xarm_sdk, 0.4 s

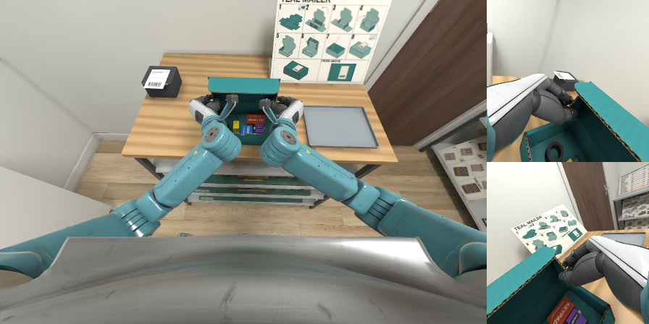R 545 -103 143, 84 36 -41, 39 -92 1, 3, tips 14 38 125, 22 57 127, 5 54 125. L 554 94 141, 87 -27 -42, -29 -96 0, 1, tips 16 -39 124, 23 -57 128, 4 -53 125. Base. Head 0 62. Camera 130 0 526, 47 0 -88, 0 -100 0
right.set_servo_cartesian([545.2, -102.7, 143.3, 179.0, -65.6, 24.1])
right.set_gripper_position(26)
right.move_thumb(13.9, 37.8, 124.7)
right.move_index(21.6, 57.1, 127.0)
right.move_middle(4.6, 54.5, 125.3)
left.set_servo_cartesian([554.3, 93.7, 141.1, -179.7, -65.4, -17.4])
left.set_gripper_position(12)
left.move_thumb(15.8, -38.9, 124.3)
left.move_index(23.5, -57.3, 127.6)
left.move_middle(4.0, -53.1, 124.5)
base.move(0.0, 0.0, 0.0)
head.move(-0.1, 62.0)

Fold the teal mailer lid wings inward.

right.set_servo_cartesian([528.5, -98.6, 114.0, 179.8, -65.1, 24.5])
right.set_gripper_position(0)
right.move_thumb(13.9, 47.8, 121.7)
right.move_index(20.1, 41.6, 121.6)
right.move_middle(4.6, 51.5, 124.3)
left.set_servo_cartesian([539.3, 91.5, 113.1, -180.0, -64.9, -18.1])
left.set_gripper_position(1)
left.move_thumb(13.8, -46.9, 121.3)
left.move_index(20.6, -41.4, 122.2)
left.move_middle(4.1, -52.6, 124.3)
base.move(0.1, 0.1, 0.0)
